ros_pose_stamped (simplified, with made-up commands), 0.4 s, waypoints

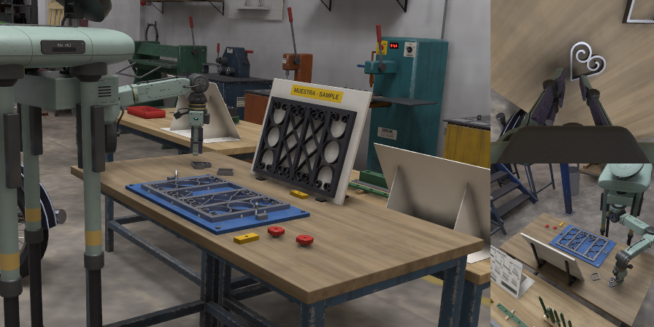R 781 125 900, -1 -1 -100, -79 -61 1, 26. Base. Camera -885 -1420 1359, 77 60 -22, 63 -78 4
pose: {position: {x: 0.7811, y: 0.1255, z: 0.9001}, orientation: {x: 0.898, y: -0.440, z: -0.001, w: 0.004}}
gripper: {position: 0.0258}
base: {forward: 0.0000, left: 0.0000, turn_left: 0.000}

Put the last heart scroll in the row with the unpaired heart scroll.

pose: {position: {x: 0.7819, y: 0.1255, z: 0.8941}, orientation: {x: 0.897, y: -0.442, z: -0.002, w: -0.001}}
base: {forward: 0.0000, left: -0.0001, turn_left: 0.000}
